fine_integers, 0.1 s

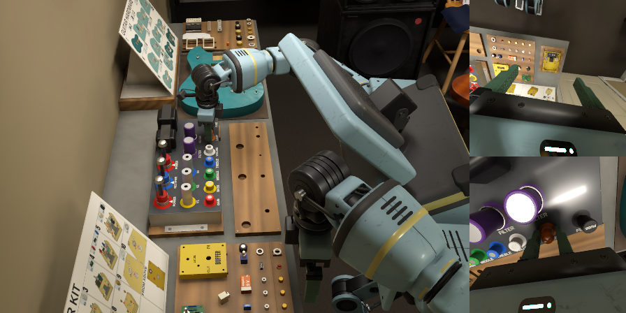R 561 -408 72, 0 -2 -100, -6 -100 2, 31. L 315 295 360, 0 0 -100, 0 100 0, 110. Base. Camera 404 811 1081, 5 -74 -67, -100 -5 -2
56102,-40779,7151,31230,-943,41,3051,31524,29545,36034,-7,31413,-1,11000,0,0,0

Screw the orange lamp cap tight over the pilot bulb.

56103,-40779,7152,31234,-807,42,3051,31528,29556,36033,-5,31414,-3,11000,-6,-15,0
